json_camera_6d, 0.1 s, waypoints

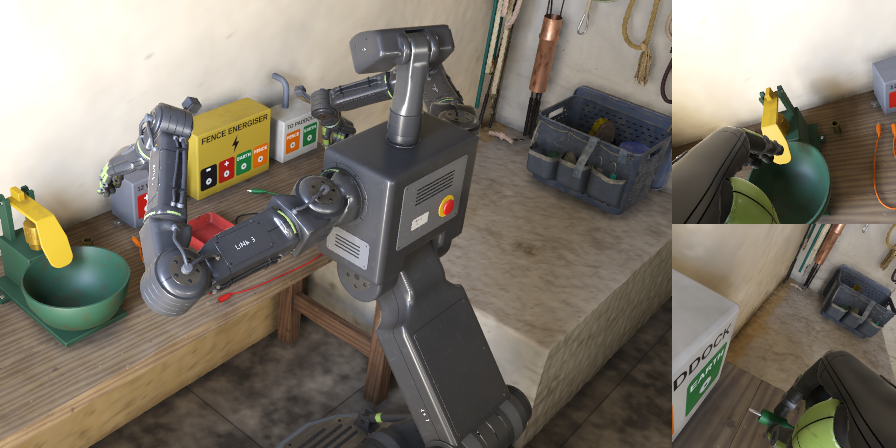R -15 -223 2396, -21 71 67, 67 -40 63, 0, tips 15 36 124, 16 57 125, 7 45 63, -10 43 56, -22 42 51. L -374 -62 1612, 0 74 67, 92 26 -29, 96, tips 15 12 123, 21 -106 124, 4 -106 125, -13 -107 122, -28 -104 102. Base. Camera 1181, 8 -83 -55
{"right": {"position": [-0.015, -0.223, 2.396], "rotation": [-0.711, -0.582, 0.394, 0.671, -0.395, 0.627], "gripper": 0.000, "thumb": [0.015, 0.036, 0.124], "index": [0.016, 0.057, 0.125], "middle": [0.007, 0.045, 0.063], "ring": [-0.010, 0.043, 0.056], "little": [-0.022, 0.042, 0.051]}, "left": {"position": [-0.374, -0.062, 1.612], "rotation": [0.386, -0.621, 0.682, 0.923, 0.258, -0.287], "gripper": 0.096, "thumb": [0.015, 0.012, 0.123], "index": [0.021, -0.106, 0.124], "middle": [0.004, -0.106, 0.125], "ring": [-0.013, -0.107, 0.122], "little": [-0.028, -0.104, 0.102]}, "base": [0.000, 0.000, 0.000]}

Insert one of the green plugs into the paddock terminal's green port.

{"right": {"position": [-0.036, -0.236, 2.410], "rotation": [-0.719, -0.577, 0.387, 0.661, -0.398, 0.636], "gripper": 0.000, "thumb": [0.018, 0.059, 0.115], "index": [0.020, 0.036, 0.116], "middle": [0.007, 0.045, 0.063], "ring": [-0.010, 0.044, 0.055], "little": [-0.021, 0.042, 0.051]}, "left": {"position": [-0.374, -0.062, 1.612], "rotation": [0.392, -0.619, 0.681, 0.920, 0.262, -0.291], "gripper": 0.096, "thumb": [0.015, 0.012, 0.123], "index": [0.021, -0.106, 0.124], "middle": [0.004, -0.106, 0.125], "ring": [-0.013, -0.107, 0.122], "little": [-0.028, -0.104, 0.102]}, "base": [0.000, 0.000, 0.000]}
